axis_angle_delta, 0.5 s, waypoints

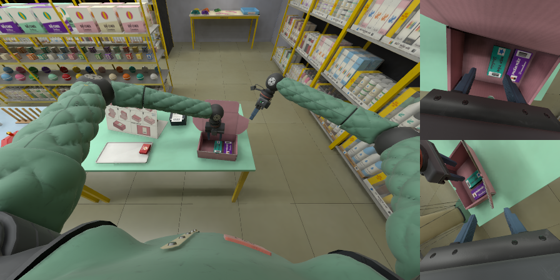R 814 -182 234, -21 35 -91, 90 -29 -32, 61. L 718 36 110, 0 0 -100, -1 -100 0, 60. Base. Head 6 50. Camera 144 4 791, 63 7 -77, 10 -99 0

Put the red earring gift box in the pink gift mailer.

right position: 0.0 0.2 0.0
left position: -2.4 18.8 0.4; rotation: -0.89 -0.43 -0.14 0.1; gripper: 6.4
base: 0.0 0.0 0.0
